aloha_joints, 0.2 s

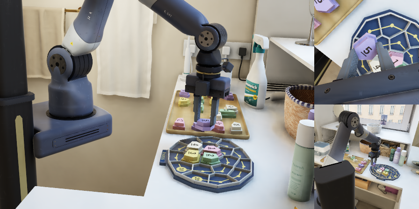R joints 74 36 84 0 60 -88, 186 -448 80, 1 0 -100, 22 -97 0, 36. Torso joints 480. Base. Camera -629 -1000 414, 71 64 -29, 68 -74 4
[1.299, 0.623, 1.474, 0.006, 1.039, -1.528, 0.33, 0.480, 0.000, 0.000, 0.000]

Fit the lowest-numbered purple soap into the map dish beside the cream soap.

[1.347, 0.683, 1.405, -0.004, 1.045, -1.493, 0.29, 0.480, 0.000, 0.000, 0.000]
